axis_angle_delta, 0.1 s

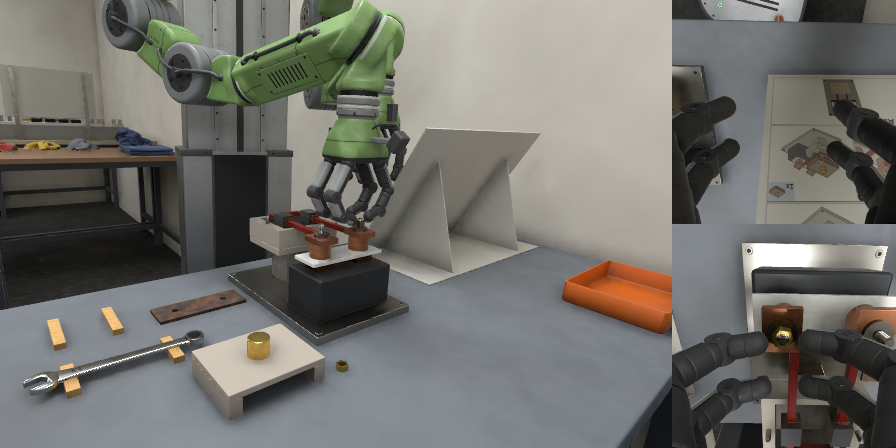R 439 33 124, 0 0 -100, 25 -97 0, 19, tips 18 -18 130, 18 18 131, -18 17 131, -18 -17 130. L 259 179 169, 0 0 -100, -20 98 0, 71, tips 18 44 147, 18 -43 146, -18 -44 147, -18 44 146. Base. Camera 948 -262 271, -86 45 -25, 46 89 5

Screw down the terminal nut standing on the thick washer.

right position: 0.1 -0.3 0.0; rotation: 0.00 0.01 1.00 11.8; gripper: 1.9; thumb: 0.0 -0.1 0.0; index: 0.0 0.0 0.0; middle: 0.0 0.0 0.0; ring: 0.0 0.0 0.0
left position: 0.0 0.0 0.0; gripper: 7.2; thumb: 0.0 0.0 0.0; index: 0.0 0.0 0.0; middle: 0.0 0.0 0.0; ring: 0.0 0.0 0.0
base: 0.0 0.0 0.0
